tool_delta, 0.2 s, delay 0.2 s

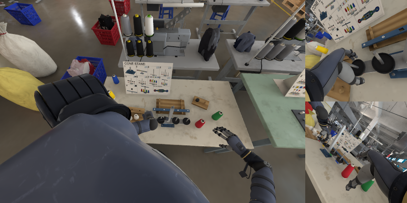R 418 722 145, -34 80 49, -42 -60 68, 96, tips 15 -12 123, 21 106 124, 4 106 125, -13 107 122, -28 104 102. L -18 832 313, 0 100 0, 28 0 -96, 74, tips 15 -2 124, 24 -91 125, 6 -91 126, -10 -40 60, -21 -39 55. Base. Head 44 60. Camera 889, 0 87 50, 100 0 0

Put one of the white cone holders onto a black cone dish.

R500500500t500500500r500500500 L500500495500500500501t500501500i500500500m500500500r500500504l500500505 B500500500 E499500
